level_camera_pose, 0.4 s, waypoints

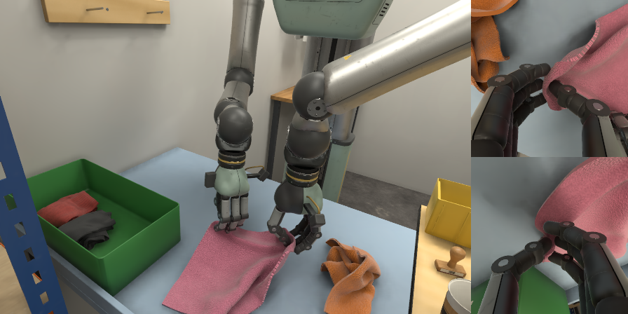R -1 435 533, -4 99 -13, 46 -10 -88, 1, tips 0 -6 142, 23 2 143, 0 13 148, -23 3 144. L 138 415 464, 1 100 0, -99 1 -11, 5, tips 0 8 142, 23 -8 145, 0 -15 147, -23 -8 145. Base. Camera 506, 2 44 90, 100 -5 0
R500609383496599487546490412001t500500500i500500500m500500500r500500500 L535604366501600500401501489005t500500500i500500500m500500500r500500500 B500500500

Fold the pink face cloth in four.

R500603383493598480543485411000t500509495m500487495r500498499 L533601364500600499401500487000t500490495i500503499m500509497r500503499
